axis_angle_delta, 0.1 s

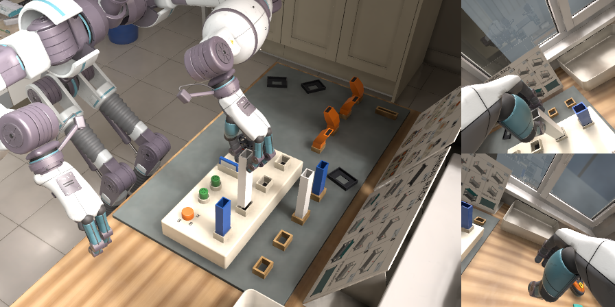R 641 -623 235, -1 0 -100, 97 -26 0, 45, tips 22 26 153, 30 90 155, 6 91 155. L 799 -271 252, 0 -1 -100, -100 -3 0, 16, tips 21 -39 153, 34 -76 155, 9 -77 154. Base. Camera 1241 -1024 1077, -40 62 -68, 83 55 1

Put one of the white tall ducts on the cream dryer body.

right position: 0.0 0.0 0.0; gripper: 4.5; thumb: 0.0 0.0 0.0; index: 0.0 0.0 0.0
left position: 0.1 0.1 -0.2; rotation: 0.54 -0.77 0.35 0.1; gripper: 0.2; thumb: 0.2 -2.0 -0.6; index: -0.2 1.1 -0.4; middle: -0.1 0.9 -0.4
base: 0.0 0.0 0.0
